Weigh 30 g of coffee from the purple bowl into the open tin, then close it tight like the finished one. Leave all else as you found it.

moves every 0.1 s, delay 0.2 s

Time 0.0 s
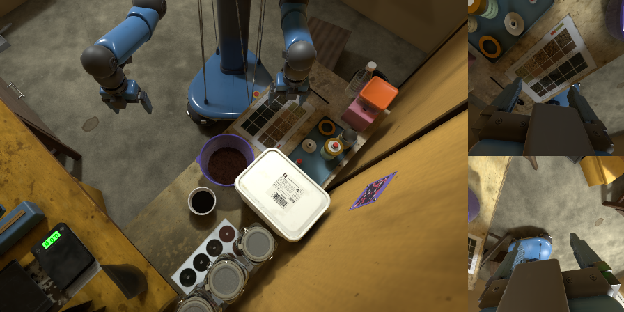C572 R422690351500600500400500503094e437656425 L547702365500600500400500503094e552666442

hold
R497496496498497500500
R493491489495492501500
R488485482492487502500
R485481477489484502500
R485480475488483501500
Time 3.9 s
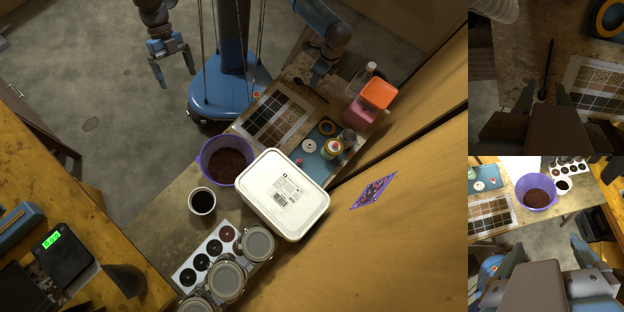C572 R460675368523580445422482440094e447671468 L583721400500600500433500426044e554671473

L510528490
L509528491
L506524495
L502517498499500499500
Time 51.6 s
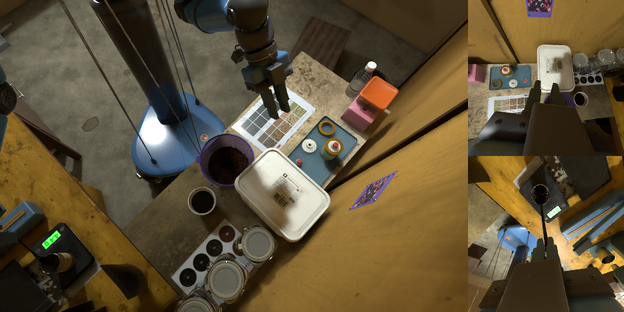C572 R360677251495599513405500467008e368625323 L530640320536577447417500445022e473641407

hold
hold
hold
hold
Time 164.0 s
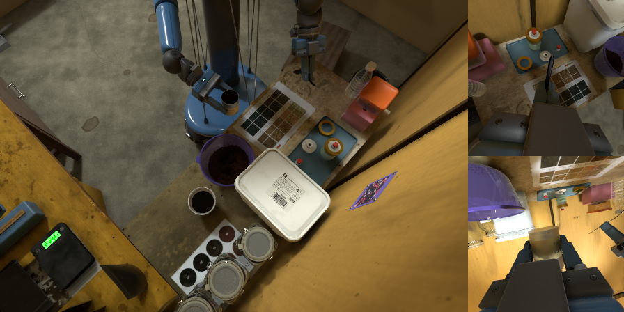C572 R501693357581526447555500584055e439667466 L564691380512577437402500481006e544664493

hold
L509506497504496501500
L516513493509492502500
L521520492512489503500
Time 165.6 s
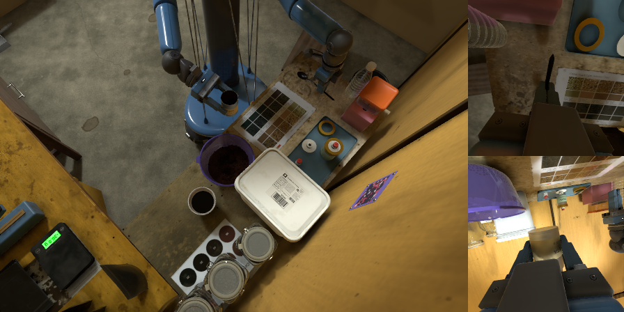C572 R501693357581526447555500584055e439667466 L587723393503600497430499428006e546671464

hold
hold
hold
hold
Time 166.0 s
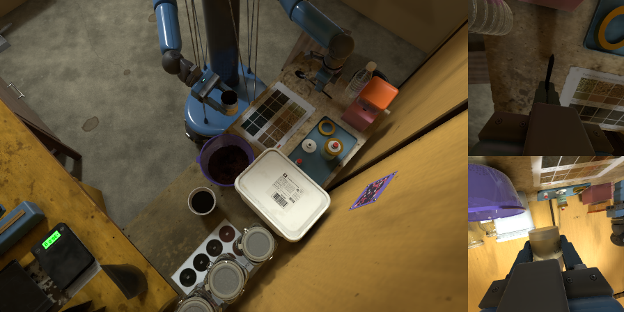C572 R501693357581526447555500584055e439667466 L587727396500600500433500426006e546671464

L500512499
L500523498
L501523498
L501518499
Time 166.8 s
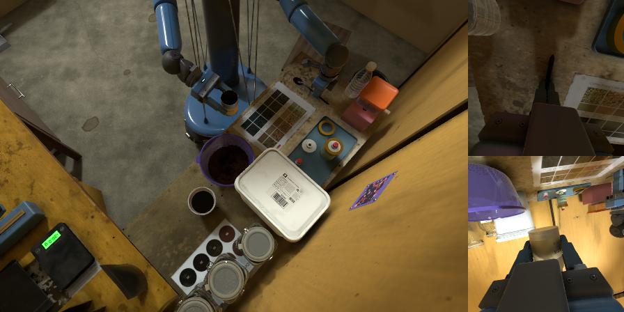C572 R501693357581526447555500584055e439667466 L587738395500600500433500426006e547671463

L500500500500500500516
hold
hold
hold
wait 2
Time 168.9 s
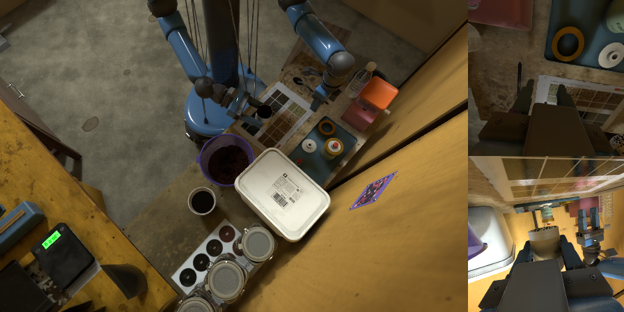C572 R537714353590526466535500594054e445671437 L581723367500600501430500428048e555670443

R522512498500496500500 L488491452
R511507499 L489491456500502500500
R503502500 L491493462500502501500
L494501474
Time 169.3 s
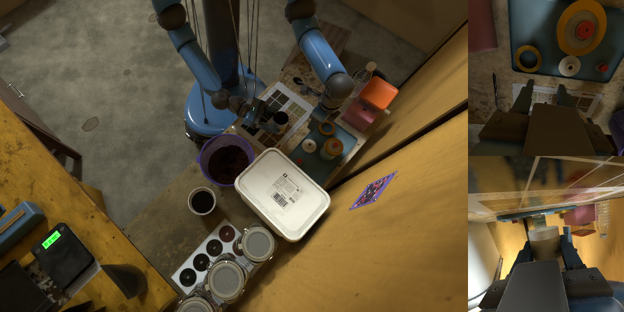C572 R547720352592526472529500596054e451670428 L577720349500600500429500430048e558664424

L496508485
L498507494
hold
hold
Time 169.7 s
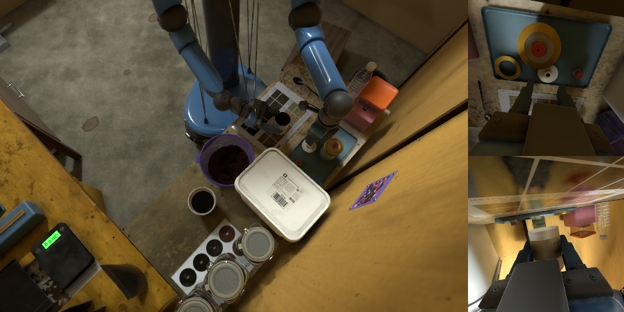C572 R547720352592526472529500596055e451670428 L574721338499600501428500431048e558661416

hold
hold
hold
R499512499 L500509500500500499490
R499525499500499500500 L500519499
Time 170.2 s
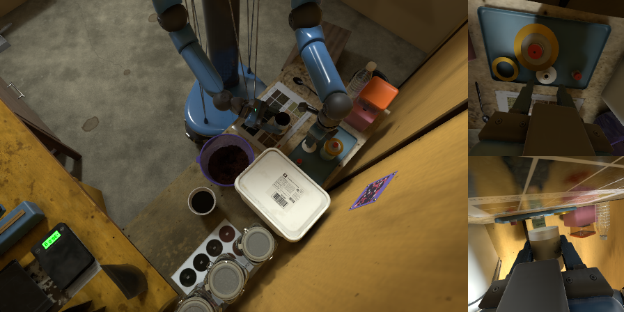C572 R547720352592526472529500596055e451670428 L574721338499600500428500431048e558661417

R499526499 L500523499
R499520499 L500523499
R499511499 L500520500
R500503500 L500515500
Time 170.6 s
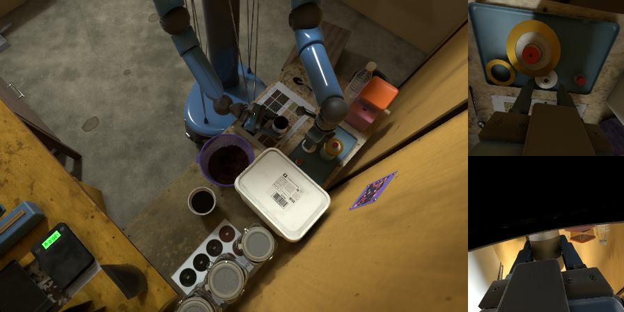C572 R547730352593526472529500596055e455669422 L574731338500600501428500431038e559660415

L500508500
L500503500
hold
hold
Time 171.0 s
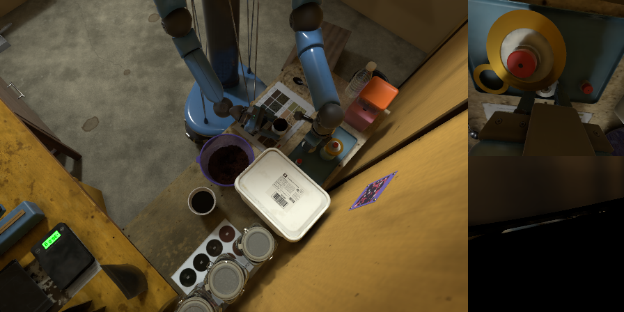C572 R547730352593525472529500596054e456669421 L574735338500600500428500431038e559660415

L500500500500501500462
hold
hold
hold
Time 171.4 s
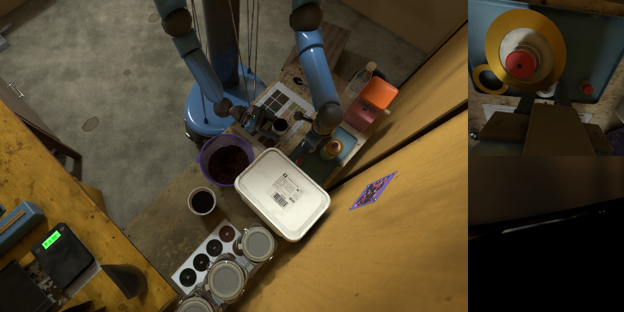C572 R547730352593525472529500596055e456669421 L574735338500600500427500432036e559660415

hold
hold
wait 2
L500487500
L499473500500501500500
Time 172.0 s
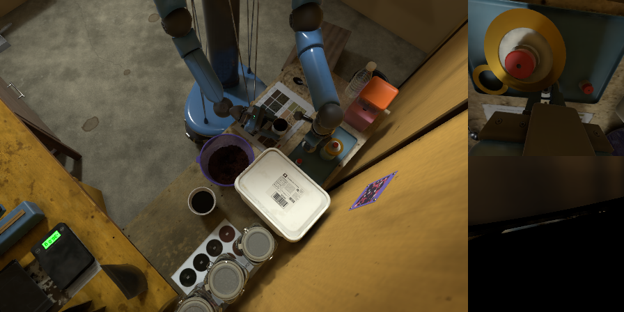C572 R547730352593526472529500596055e456669421 L574735338500600500427500432020e559660415

L494467503500507500500
L487468507500514500500
L482471509500518500500
L480474510501520500500
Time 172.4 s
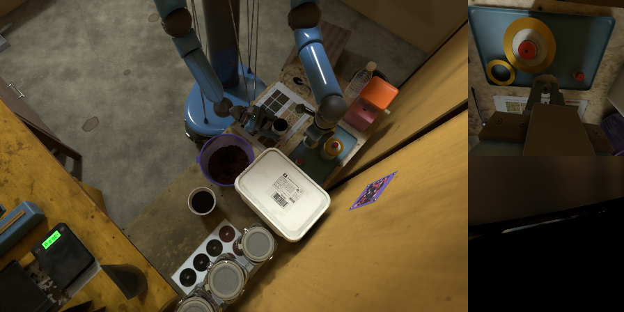C572 R547730352593525472529500596055e456669421 L571722340500600499420500440020e557662419

L477478511501520500500
L475481512501520501500
L473485514501520501500
L471489514500520500500
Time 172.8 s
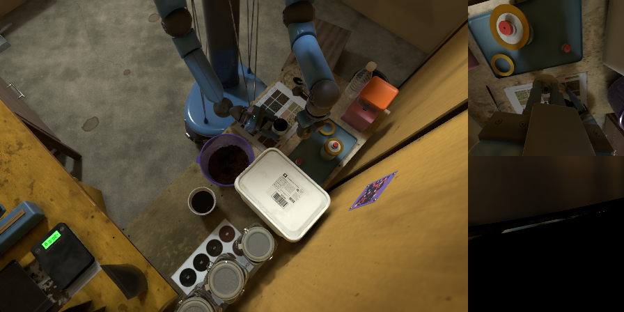C572 R547730352593525472529500596054e456669421 L561712344500600500406500467020e553664423

L470494514500520500500
L472497514500518500500
L478504511500514500500
L485510507501510501500
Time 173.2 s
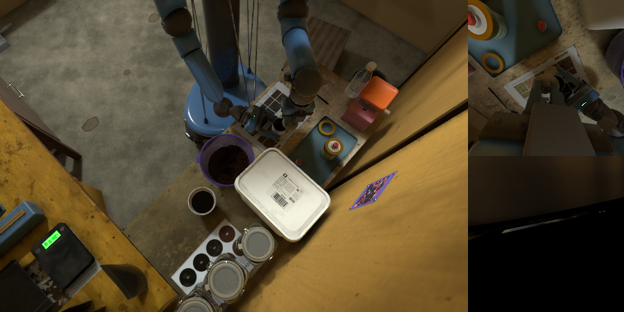C572 R547730352593525472529500596054e456669421 L549708351500600499400500496020e550666429

L493508503
L499503500500501500500
hold
L500500500
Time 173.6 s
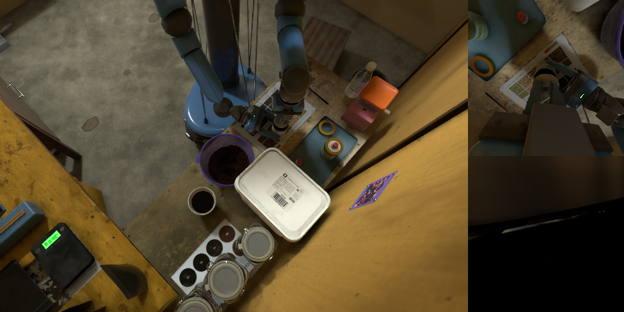C572 R547730352593525472529500596054e456669421 L545711353500600500400500505020e549667431

hold
hold
hold
hold
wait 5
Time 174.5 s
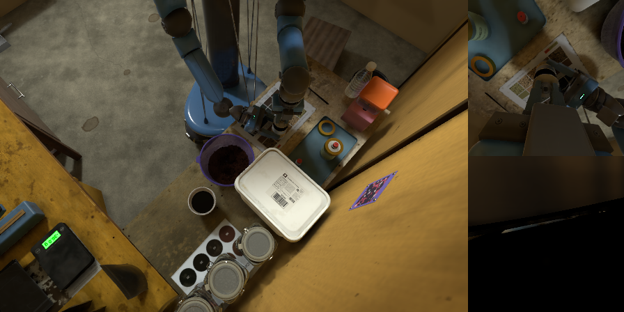C572 R547730352593525472529500596054e456669421 L545711353500600500400500505020e549667431

hold
hold
hold
hold
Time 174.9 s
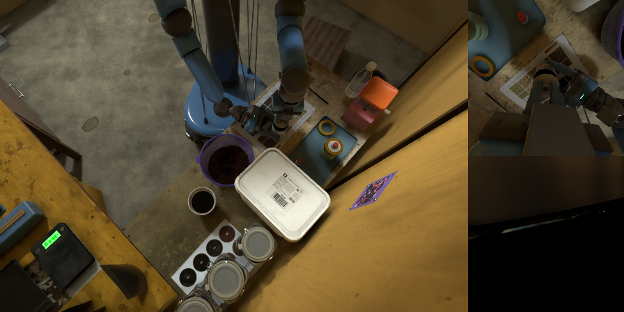C572 R547730352593525472529500596054e456669421 L545711353500600500400500505020e549667431

hold
hold
L501510499
L502519499
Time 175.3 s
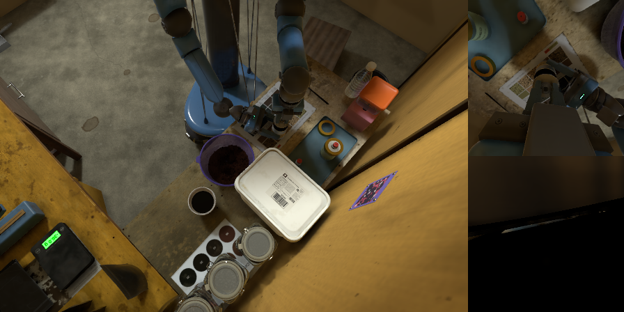C572 R547730352593525472529500596054e456669421 L545711353500600500400500505020e549667431

L501519499
L500512499
L500506500
hold
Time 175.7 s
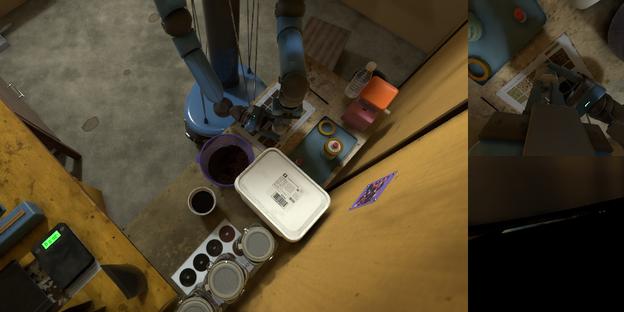C572 R547730352593526472529500596054e456669421 L545718352500600500400500505020e549667432

hold
hold
hold
hold
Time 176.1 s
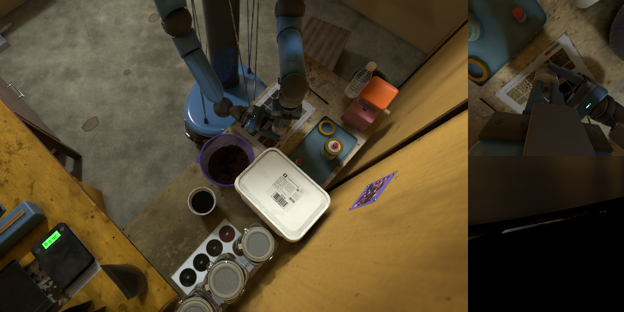C572 R547730352593526472529500596054e456669421 L545718352500600500400500505020e549667432

hold
hold
L500501500500500500529
hold
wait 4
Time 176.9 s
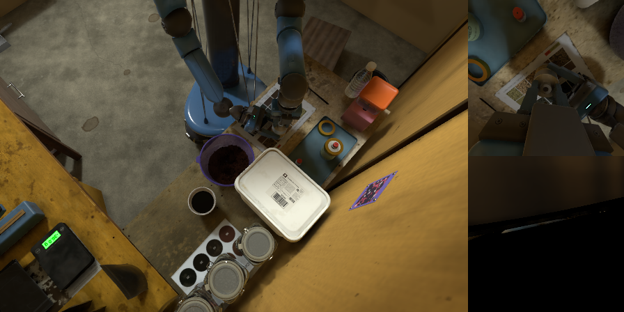C572 R547730352593525472529500596054e456669421 L545719352500600500400500505046e549667432

hold
hold
hold
hold
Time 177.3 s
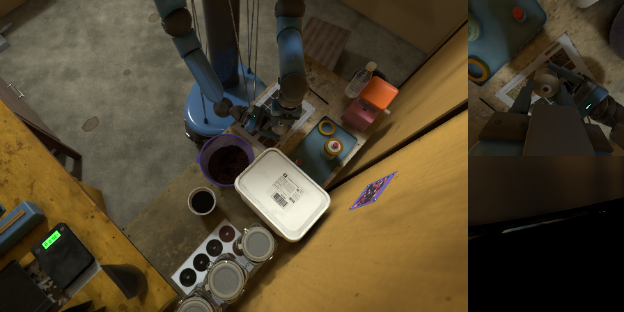C572 R547730352593525472529500596054e456669421 L545719352500600500400500505049e549667432

hold
hold
hold
hold
L502486499500499500524
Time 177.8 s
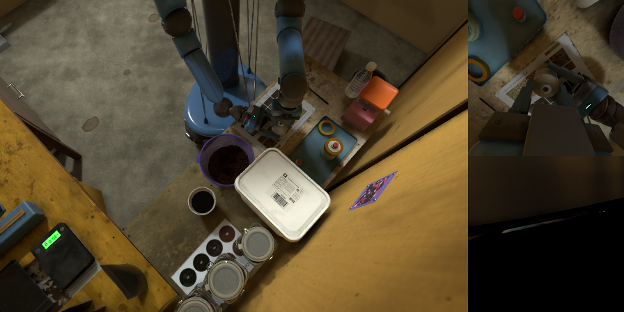C572 R547730352593525472529500596054e456669421 L545719352500600500400500505049e549667432

L505472499500497500500
L517473499498490500500
L531481500498483500500
L538488500498480500500
